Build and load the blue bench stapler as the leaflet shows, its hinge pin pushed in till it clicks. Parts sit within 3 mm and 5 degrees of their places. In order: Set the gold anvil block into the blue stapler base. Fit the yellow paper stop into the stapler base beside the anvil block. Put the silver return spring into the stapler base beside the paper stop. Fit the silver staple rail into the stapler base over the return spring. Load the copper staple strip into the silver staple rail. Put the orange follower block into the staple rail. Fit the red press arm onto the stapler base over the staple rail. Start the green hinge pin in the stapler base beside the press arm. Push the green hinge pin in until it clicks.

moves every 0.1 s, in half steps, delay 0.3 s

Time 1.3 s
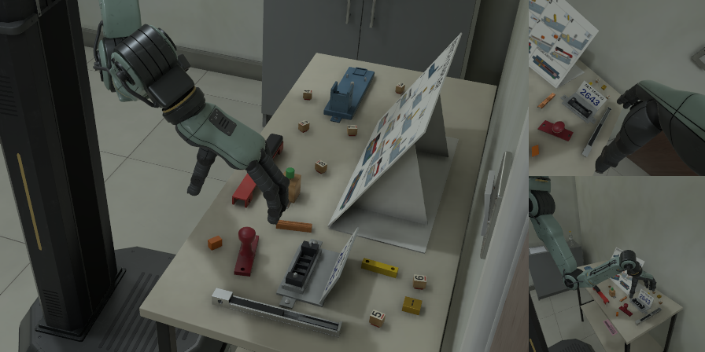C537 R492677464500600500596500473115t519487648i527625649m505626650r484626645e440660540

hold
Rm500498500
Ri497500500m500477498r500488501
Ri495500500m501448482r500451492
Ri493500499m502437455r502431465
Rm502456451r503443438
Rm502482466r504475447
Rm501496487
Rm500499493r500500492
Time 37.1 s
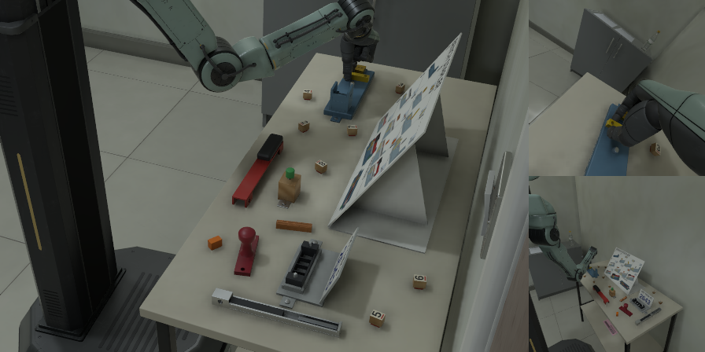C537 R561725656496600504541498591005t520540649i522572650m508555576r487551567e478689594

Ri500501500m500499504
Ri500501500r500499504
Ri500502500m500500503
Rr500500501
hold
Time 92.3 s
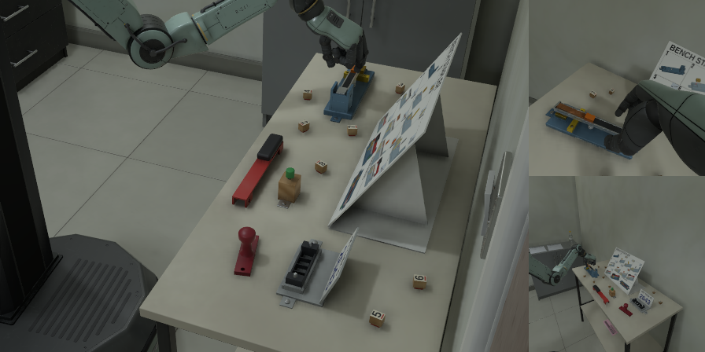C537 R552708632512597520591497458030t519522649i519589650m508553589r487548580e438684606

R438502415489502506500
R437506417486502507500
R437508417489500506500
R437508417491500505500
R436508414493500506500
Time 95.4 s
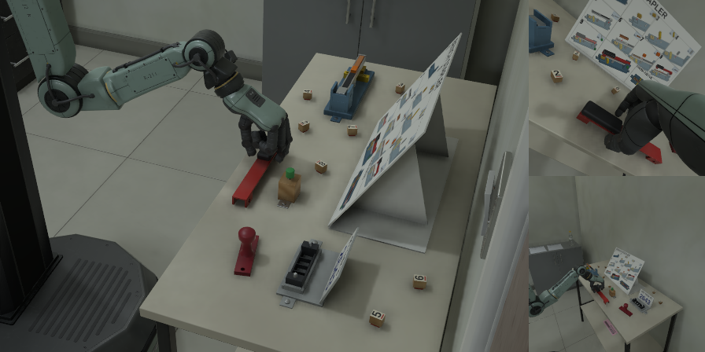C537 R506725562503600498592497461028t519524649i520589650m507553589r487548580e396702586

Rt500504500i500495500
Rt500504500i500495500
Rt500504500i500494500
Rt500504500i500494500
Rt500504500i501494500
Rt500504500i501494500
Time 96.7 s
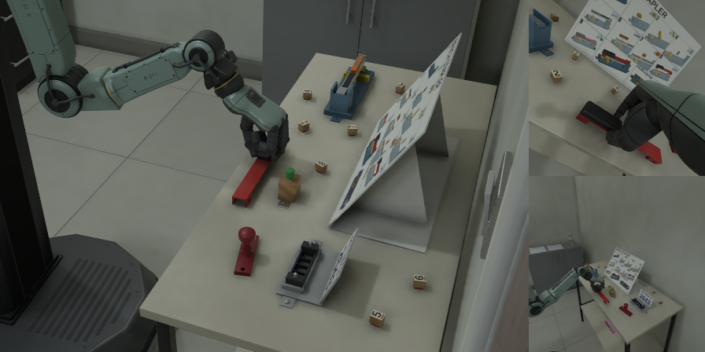C537 R506726562503600498592497461014t520532649i521578650m508553588r487548578e396702586

R506474511m500500496r500500497
R518466529m500500496r500501497
R534460553
R551458578500498500500m500500497r500501497
R560462593
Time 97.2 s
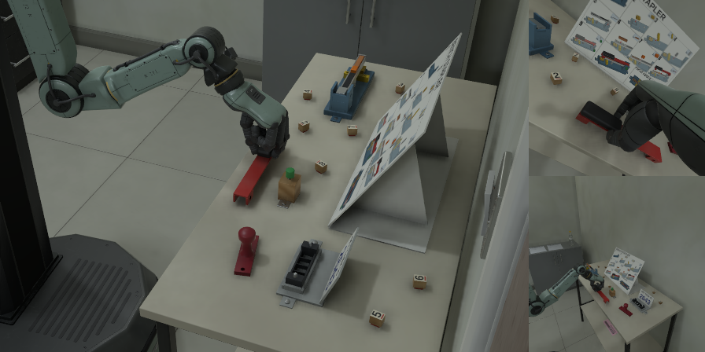C537 R506723563503600498592496461013t519533648i521577650m508553581r487548572e397702586

R561464597500498500500t504525492m500501498r500501498
R559464597500496500500
R561464597r499502499
R562466596503498499500
R564468595
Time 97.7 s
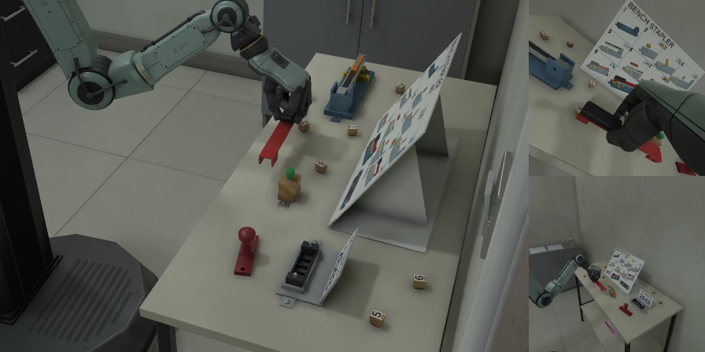C537 R520713585503600498593497462013t519533648i521577650m508553577r487550568e413698590

R564472595
R565482597
R565488597501502498500
R565492597
R564492595
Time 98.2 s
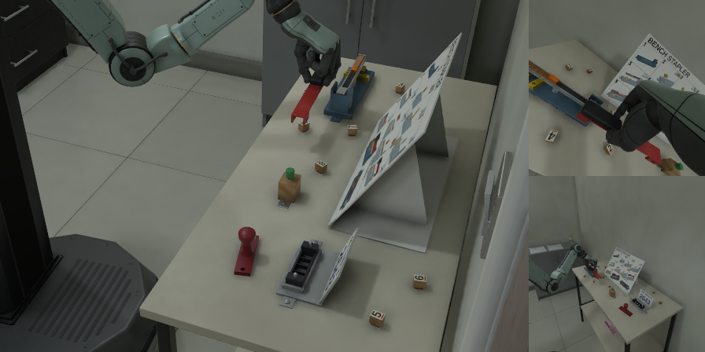C537 R537704611503600499593497464014t520533648i521577650m508554576r486552567e432688601

R559494590501500498500
R551496580
R544500566
R535506550501502498500
R525512534
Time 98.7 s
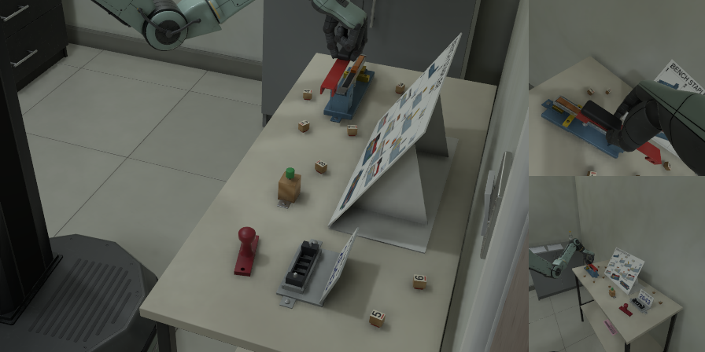C537 R555702638502600498593497463014t520533648i521577650m508554576r486552567e448673616

R514514519
R505512504
R503506499
hold
hold
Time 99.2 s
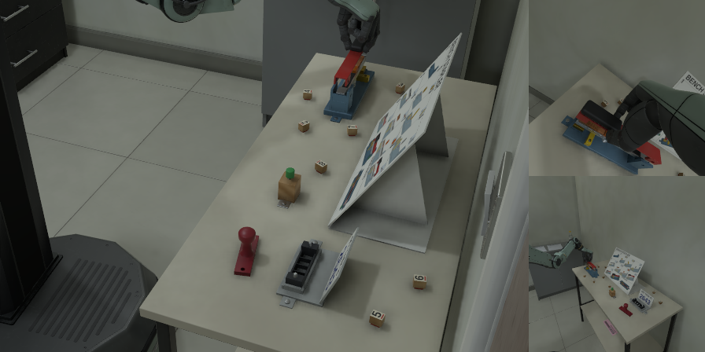C537 R564705651502600498592497462014t520533648i521577650m508554576r486552567e455662624

hold
hold
R498498499
hold
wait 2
R499498497
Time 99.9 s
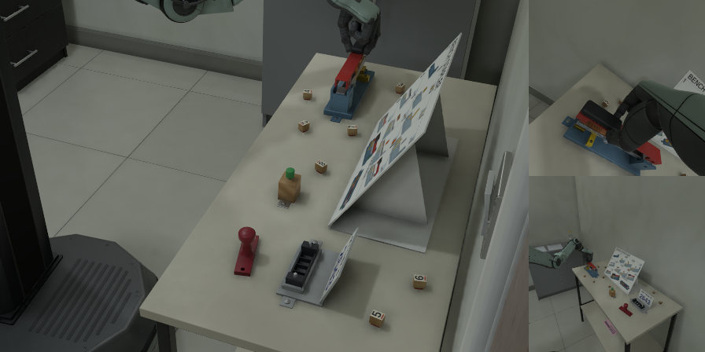C537 R564706651503600499592497462014t520533648i521577650m508554576r486552567e455662624

R497500497498498499500
R495502496
hold
R498502499
R500504500
R500504500
R503502499
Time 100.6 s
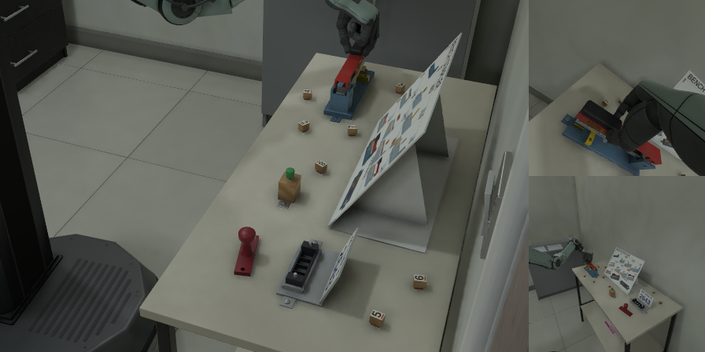C537 R563707651503600498593496463014t520533648i521577650m508554576r486552567e454663623

R500500500
R496500500
R496502500
R500502500
R500504500
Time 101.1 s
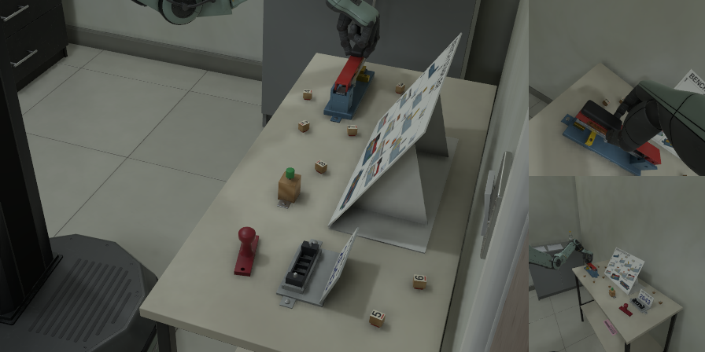C537 R564708651503600498593496463014t520533648i521577650m508554576r486552567e455663623

R500506500
R500506500
R500504500
R501504498
hold
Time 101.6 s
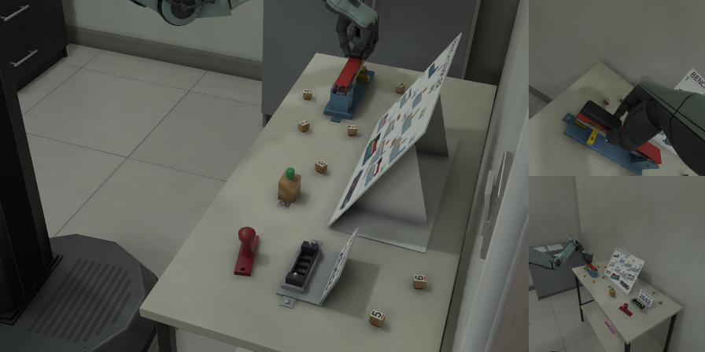C537 R563709651503600498593496463014t520533648i521577650m508554576r486552567e454664623

R500500500501500498500
R497498501
R496500500
R498504499
R501508498
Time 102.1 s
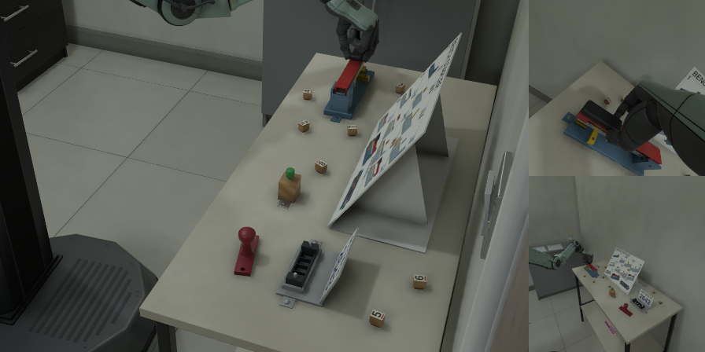C537 R564711651504600498593496463014t520533648i521577650m508554576r486552567e454664623

R503508499
R501504498
R499502497
R499502497
hold
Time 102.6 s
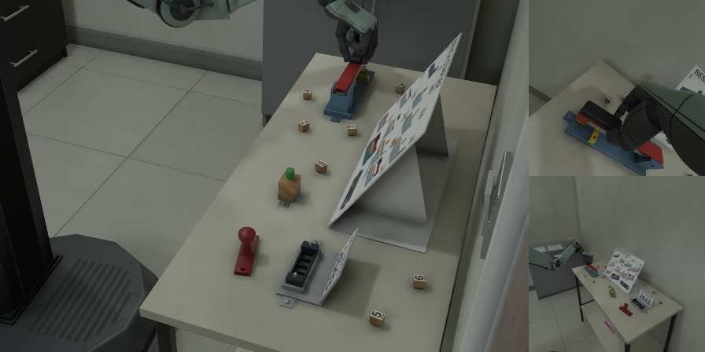C537 R564713651504600498593496463014t520533648i521577650m508554576r486552567e454664623

hold
R500498500
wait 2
R500500500t501513497i501487496
Rt499500500i500499500
Rt500499500i500501500
hold
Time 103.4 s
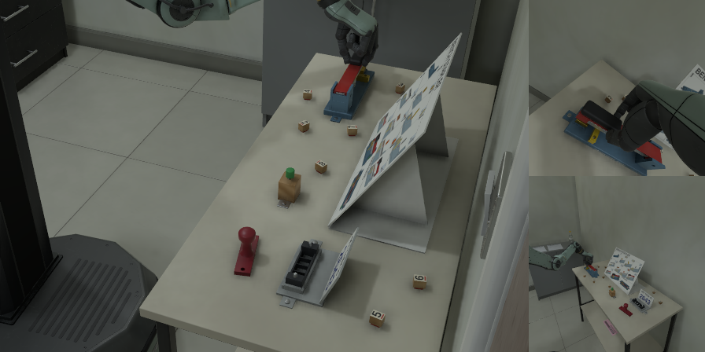C537 R564714650504600498593495463014t520533648i521577650m508554576r486552567e454665623

Rt501500500i500500499
Rt500499500i500501500
Rt500496500i500505500m500500501r500500501
Rt499495500i499506500m500499506r500498505
Rt499497500i499504500m500500507r500499506
Rt499500500m500500507r500499506
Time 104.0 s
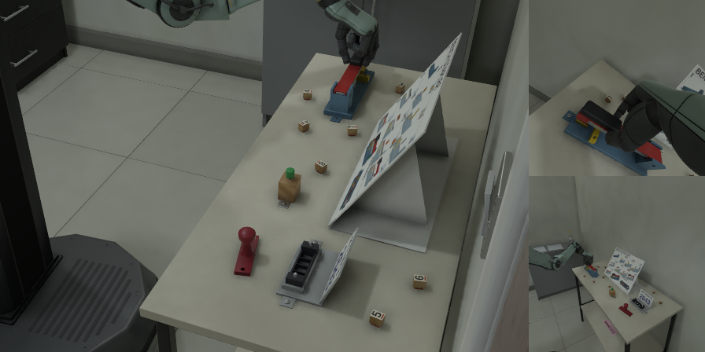C537 R564714650504600498593495463018t520530649i521581650m508554576r486552567e454664623

Rt500501500m500500507r501499506
Rm500500503r501498505
Rm499500503r500499504
hold
Rm500500502r500500501
